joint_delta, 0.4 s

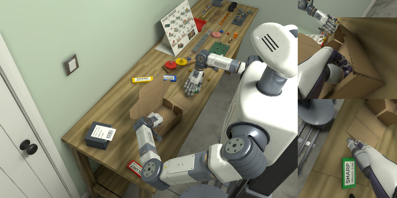R joints -16 48 15 94 58 -87 -79, 323 -531 51, -16 -46 -88, 28 83 -48, 30, tips 55 104 74, 27 144 97, 4 153 102, -17 145 98, -40 123 85. L joints 45 10 -79 67 94 -42 -83, 464 -125 16, 16 -27 -95, 37 91 -19, 0, tips 13 -44 122, 20 -52 123, 4 -56 125, -12 -56 121, -28 -58 109. Torso joints 873. Base. Camera 190 669 1136, 26 -63 -73, -92 -39 2

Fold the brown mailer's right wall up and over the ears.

R522474497456525512459500t500500500i500500500m500500500r499500500l500499500 L492488499465503498476500t503500500i500500501r500500500l500499500 T499 B500500500
